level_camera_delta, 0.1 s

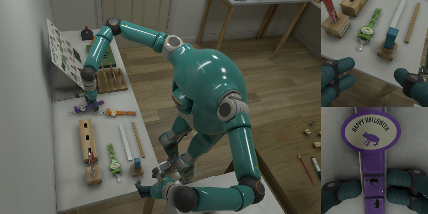R -259 1041 916, 1 100 1, -56 0 83, 26, tips 0 -22 130, 12 20 130, -12 20 131. L 52 869 413, -43 71 56, 78 0 62, 47, tips 0 33 145, 12 -32 147, -12 -32 146. Base. Camera 1040, 8 74 67, 99 -11 0

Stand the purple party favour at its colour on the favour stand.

R500501501500500500498t500500500i500498500m500497500 L500500500500500500501t500501500i500500500m500500500 B500500500
